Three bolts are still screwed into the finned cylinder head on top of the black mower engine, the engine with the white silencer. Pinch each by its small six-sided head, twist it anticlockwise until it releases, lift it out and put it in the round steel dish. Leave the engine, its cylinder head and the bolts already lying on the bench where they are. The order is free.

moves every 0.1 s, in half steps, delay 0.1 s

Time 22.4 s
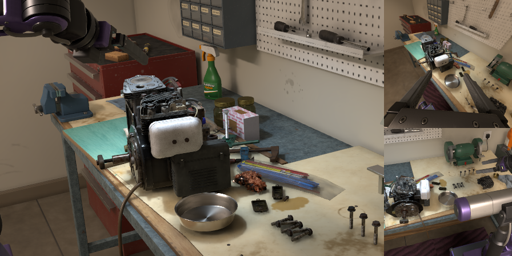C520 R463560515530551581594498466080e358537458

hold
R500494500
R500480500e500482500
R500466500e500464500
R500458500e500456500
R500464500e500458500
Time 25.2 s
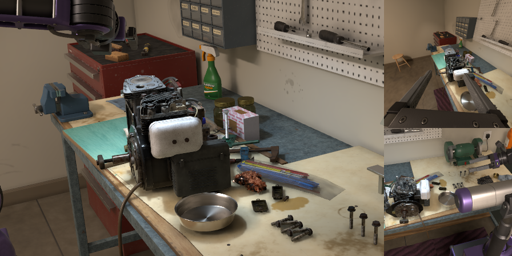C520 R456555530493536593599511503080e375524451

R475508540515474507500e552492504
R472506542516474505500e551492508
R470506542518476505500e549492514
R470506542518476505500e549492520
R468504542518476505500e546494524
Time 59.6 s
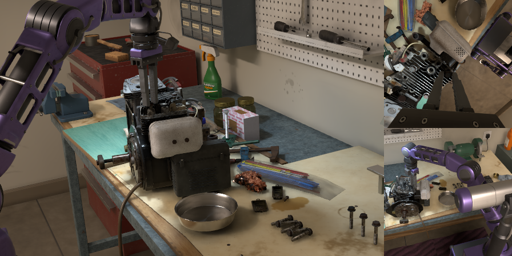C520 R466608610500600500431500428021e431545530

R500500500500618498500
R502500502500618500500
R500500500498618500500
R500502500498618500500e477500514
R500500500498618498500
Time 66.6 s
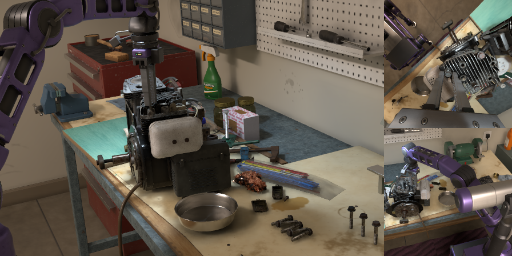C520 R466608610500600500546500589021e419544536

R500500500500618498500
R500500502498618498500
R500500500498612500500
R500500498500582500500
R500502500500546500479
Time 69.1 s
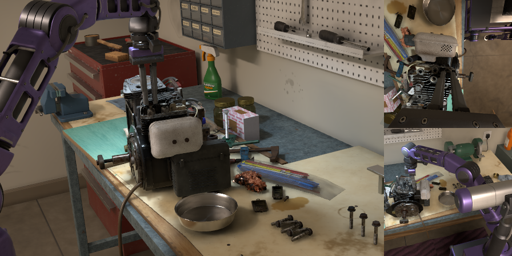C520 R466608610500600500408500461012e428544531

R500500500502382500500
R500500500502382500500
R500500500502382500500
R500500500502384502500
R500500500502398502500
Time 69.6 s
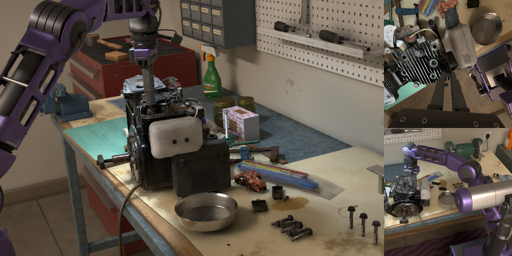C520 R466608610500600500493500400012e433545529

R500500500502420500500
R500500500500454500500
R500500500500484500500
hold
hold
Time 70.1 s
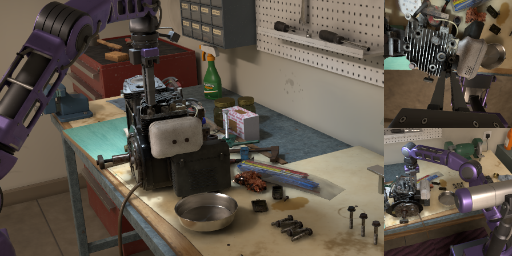C520 R466608610500600500540500408012e435546528

R500500500500532500510
R500500500500566500509
R500500500498592500500
R500500500498608500500
R500500500498616498500
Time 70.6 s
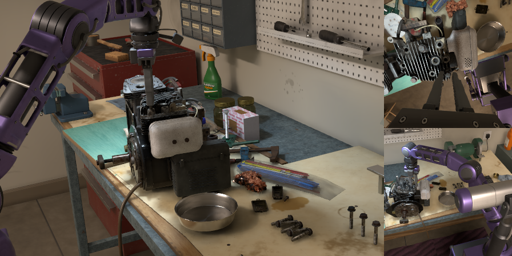C520 R466608610500600500489500401021e434546529

R500500498498618498500
R500500500498618500500
R500500500500618500500
R500500500500618500500
R500498500498618500500
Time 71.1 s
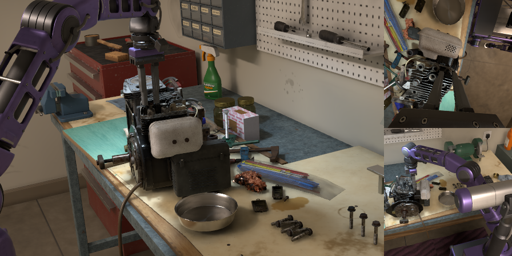C520 R466608610500600500407500464021e429544531

R502500500498618500500
R500502500498618498500
R500500500498618498500
R500500502498618500500
R500500500500618500500
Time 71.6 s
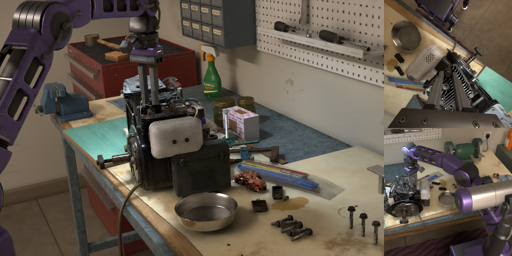C520 R466608610500600500426500567021e425544533

R500500500500618500500e477498512
R500500500498618500500
R500500500498618500500
R500500498498618498500
R500498500498618498500
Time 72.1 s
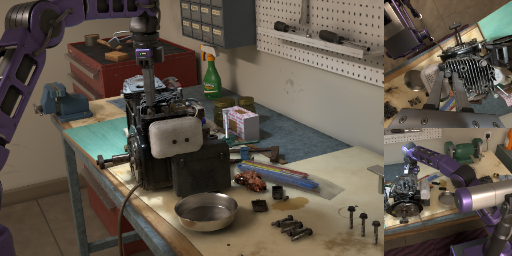C520 R466608610500600500526500597021e420544536

R500502502500618500500
R500502500500618498500
R500500498498618498500
R500500500498612500500
R500500500500582500500
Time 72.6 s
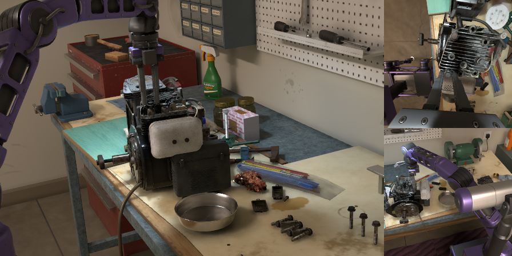C520 R466608610500600500598500521021e415545539

R500500500500546500479
R500500500500510500500
R500500500500476500500
R502500500502434500500
R502500500502400500500
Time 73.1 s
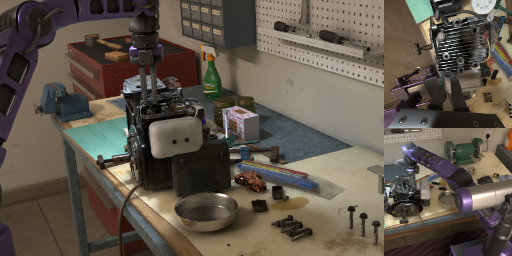C520 R466608610500600500600500506012e414545540

R502500500502384500500
R500500500500382500500
R500500500500382500500
R500500500502382502500
R500500500502382502500
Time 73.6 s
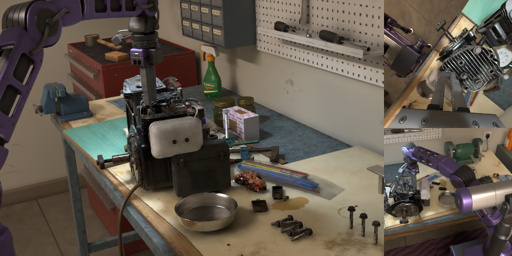C520 R466608610500600500543500590012e418544537

R500500500500382502500
R500500500500382500500
R500500500502382502500
R500500500502382502500
R500500500500382500500
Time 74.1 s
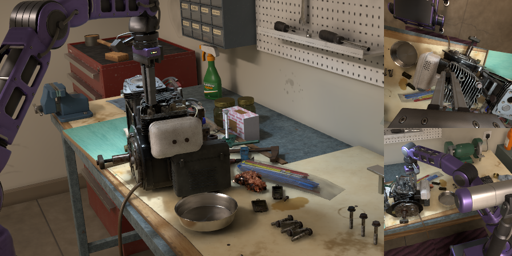C520 R466608610500600500439500579012e423544534

R500500498502382500500
R500500498502382502500
R500500498502382502500
R500500498500382500500
R500500498500382500500
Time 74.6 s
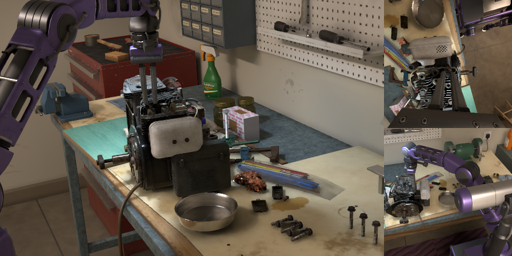C520 R466608610500600500402500482012e427544532

R500500498500382500500
R500500498502382502500
R500500498502382502500
R500500498502382500500
R500500500502386500500e510504497
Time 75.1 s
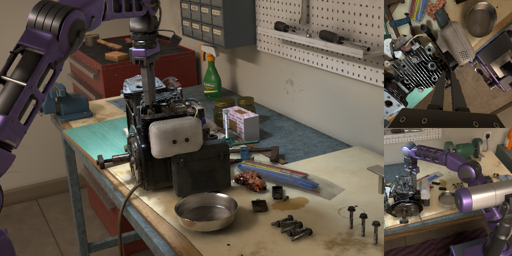C520 R466608610500600500472500404012e432545529

R502500500500400500500
R500500500500420500500
R500500500502454500500
R500500500500484500500
hold
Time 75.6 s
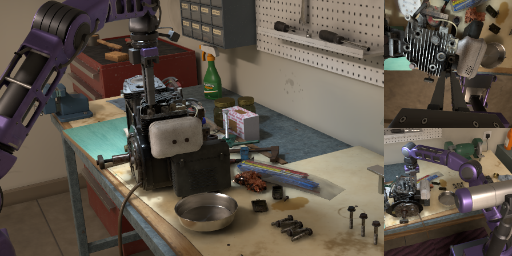C520 R466608610500600500540500408012e434546528

hold
R500500500500532500510
R502500500500566500509
R500500500500592500500
R500500500498608500500
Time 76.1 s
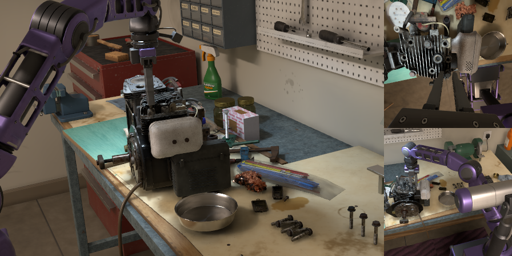C520 R466608610500600500509500400021e434545529

R500500500498616500500
R500500500498618500500
R500500500498618500500
R500500500498618498500
R500500500498618498500
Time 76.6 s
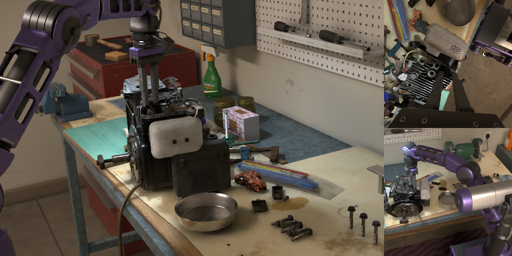C520 R466608610500600500417500445021e429545531

R500500500498618500500
R500500500500618500500
R500500500498618500500
R500498500498618500500
R500502500498618500500
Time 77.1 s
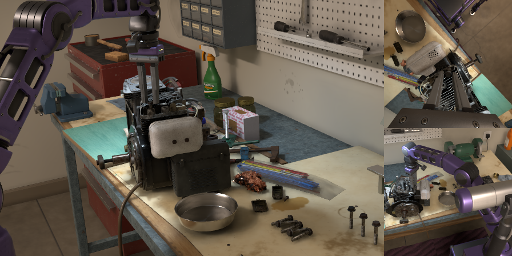C520 R466607610500600500413500549021e425544533

R500500498498618498500
R500500500498618498500
R500502502500618498500
R500500500500618500500
R500498498500618500500
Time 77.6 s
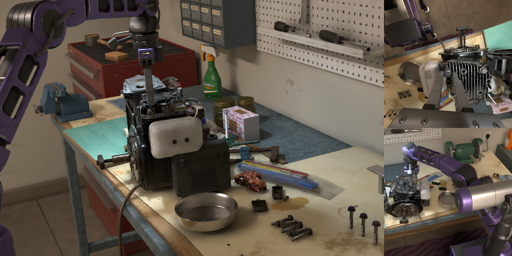C520 R466608610500600500504500600021e421544536

R500500500498618500500
R500500500498618498500
R500500500498618498500
R500500500500618500500
R500500500500612500500
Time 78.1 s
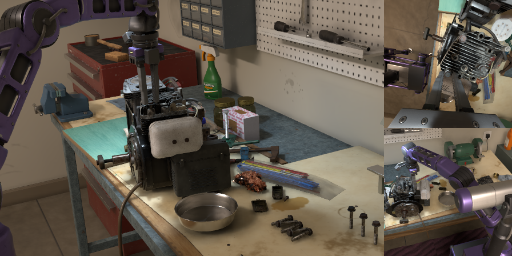C520 R466607610500600500591500542021e417545538

R500502500498582498500
R500500500498546498479
R500500500500508500500
R502500500502476500500
R502500500502434500500
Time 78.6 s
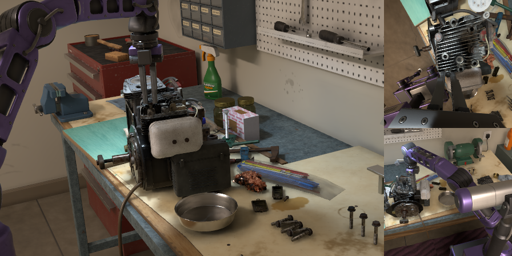C520 R466608610500600500600500496012e414546540

R502500500500400500500
R500500500500386502500
R500500500500384502500
R500500500502382502500
R500500500502382502500
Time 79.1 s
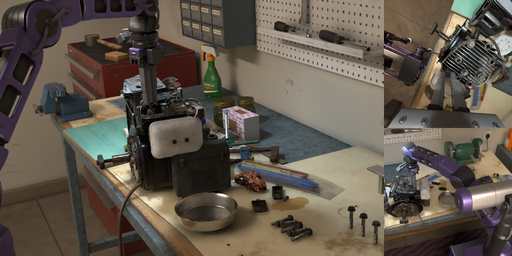C520 R466608610500600500562500579012e418544537

R500500500500382502500
R500500500500382500500e510498495
R500500500502382502500
R500500500502382502500
R500500500502382502500
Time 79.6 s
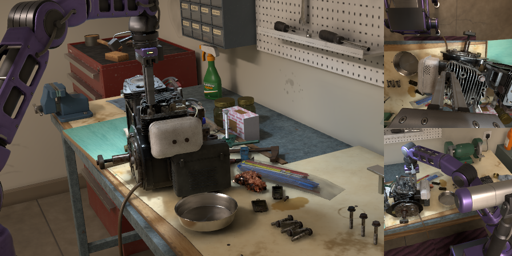C520 R466608610500600500458500591012e422544535

R500500500502382500500
R500500500502382500500
R500500500502382500500
R500500500500382502500
R500500500500382502500
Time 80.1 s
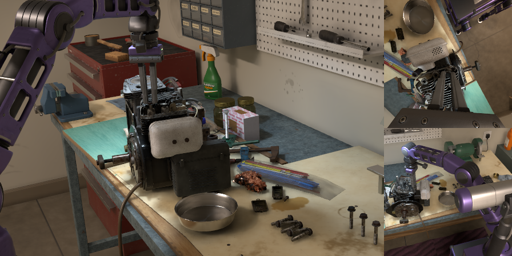C520 R466608610500600500400500504012e426544532

R500500500502382502500
R500500500502382502500
R500500500502382500500
R500500500502382500500
R500500500502382502500
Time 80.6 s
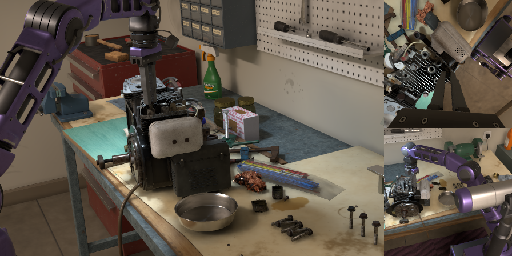C520 R466608610500600500451500413012e431545530

R500500500502384502500
R500500500502398500500
R500500500502420500500
R500500500502454500500
hold
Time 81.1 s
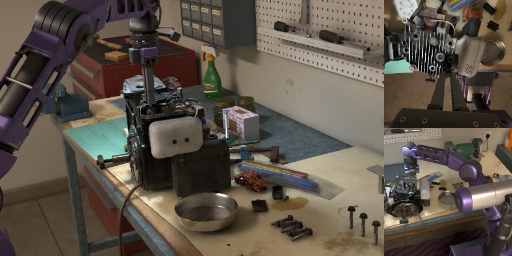C520 R466608610500600500538500407012e435546528

hold
R500500500500500502500
hold
R500500500500500500500
R500500500500506500510
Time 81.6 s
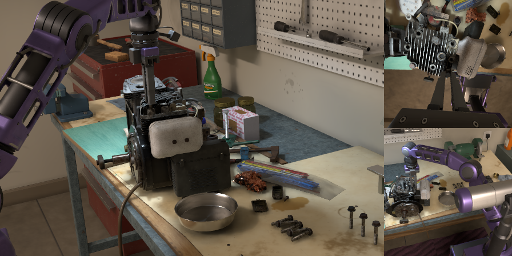C520 R466608610500600500540500409012e435546528

R500500500500532500509
R500500500500562500500
R500500500498590500500
R500500500498610500500
R500500500498616500500
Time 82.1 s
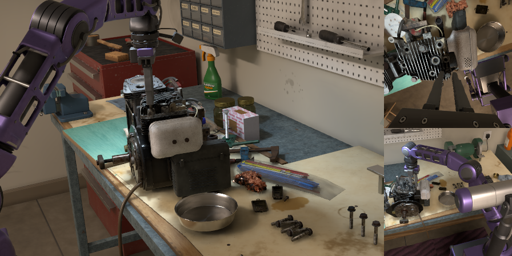C520 R466608610500600500489500401021e434545529

R500500500498618498500
R500500500498618498500
R500500500498618500500
R500498500498618500500
R500500500498618500500
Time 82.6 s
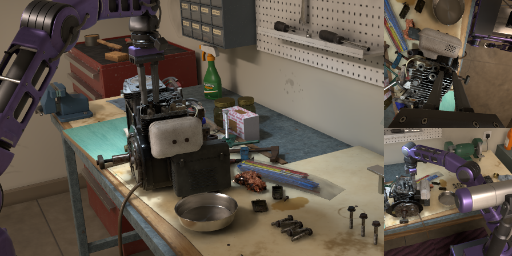C520 R466607610500600500406500465021e429544531

R500500500500618498500
R502500498500618498500
R500500500498618500500
R500500500498618500500
R500502500498618500500
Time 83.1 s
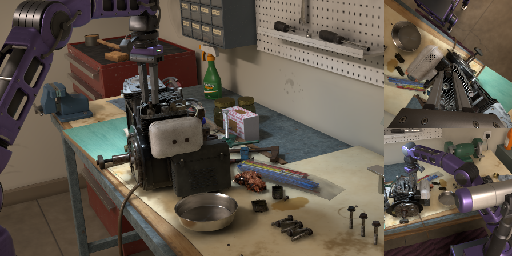C520 R466607610500600500426500567021e425544533

R500500500500618500500
R500500500500618500500
R500500500498618498500e477502514
R500500500498618498500
R500500502498616500500
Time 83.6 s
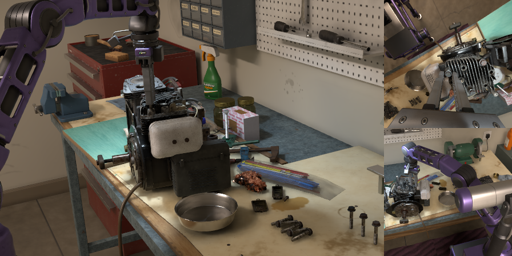C520 R466607610500600500526500596021e420544536

R500500498500618500500
R500500500500618498500
R500498500498618498500
R500500500498612500500
R500502500500582500500
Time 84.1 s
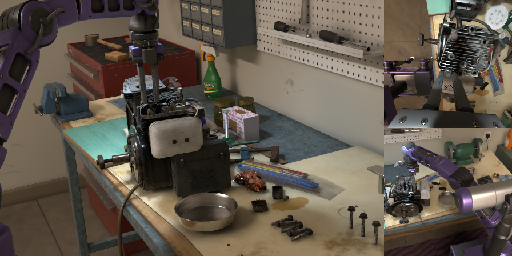C520 R466607610500600500598500521021e416545539

R500500500500546500479
R502500500500508500500
R500500500500476500500
R500500500500434500500
R500500500502400500500
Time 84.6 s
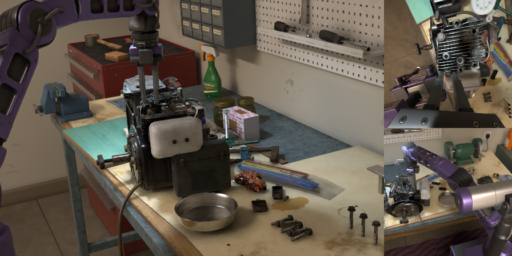C520 R466607610500600500600500506014e415545540

R500502500502386500500
R500502500500382500500
R500502500500382502500
R500502500500382502500
R500502500500382502500
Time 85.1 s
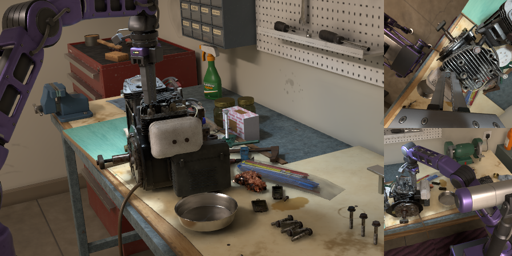C520 R466607610500600500543500590012e418544537

R500502500500382502500
R500502500502382502500
R500502500502382502500
R500502500500382502500
R500502500500382500500
